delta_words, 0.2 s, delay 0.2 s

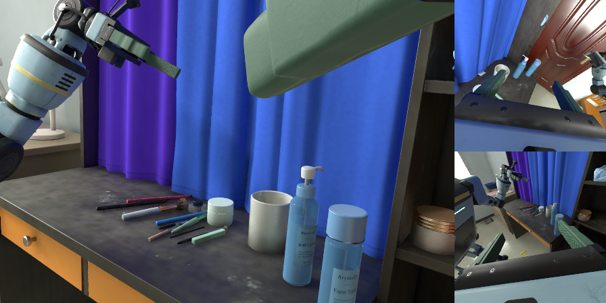R 71 -9 128, -25 27 93, 96 -8 28, 110. L -120 2 696, 83 35 -45, -36 -29 -89, 97. Camera 328, 1 22 98, 100 -6 0

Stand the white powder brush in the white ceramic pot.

R right 0 L left 2 down 53 away 24 tipaway 3 ccw 12 tipleft 11 close 21
